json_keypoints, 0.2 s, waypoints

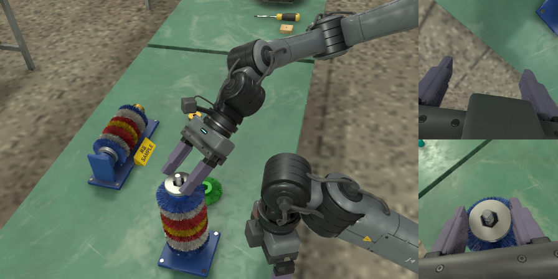R 657 -205 255, 74 31 -60, 39 -92 0, 56. L 536 -21 188, 12 0 -99, 0 -100 0, 94. Base. Camera 686 345 850, -13 -73 -67, -97 23 -6
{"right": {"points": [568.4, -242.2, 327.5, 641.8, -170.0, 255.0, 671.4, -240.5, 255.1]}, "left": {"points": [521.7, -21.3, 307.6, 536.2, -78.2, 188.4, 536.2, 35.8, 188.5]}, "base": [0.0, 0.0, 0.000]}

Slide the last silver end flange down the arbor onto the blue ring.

{"right": {"points": [568.4, -242.2, 318.2, 638.7, -162.1, 245.9, 674.9, -248.2, 246.0]}, "left": {"points": [521.9, -21.3, 307.7, 536.4, -78.2, 188.5, 536.4, 35.8, 188.6]}}
